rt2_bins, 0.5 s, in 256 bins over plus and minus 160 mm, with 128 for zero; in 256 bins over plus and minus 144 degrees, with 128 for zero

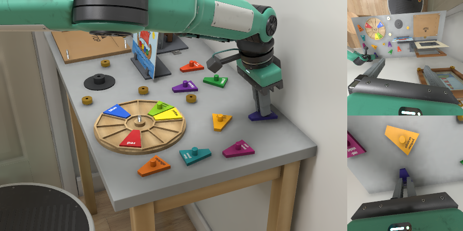R 720 -224 824, 19 5 -98, -25 97 0, 11. L 516 87 1308, 0 0 -100, 0 100 0, 110. Camera 425 -1093 1383, 9 84 -54, 99 -13 -2

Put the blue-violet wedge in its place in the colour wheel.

0 126 128 151 128 128 127 255 128 128 128 128 128 128 0
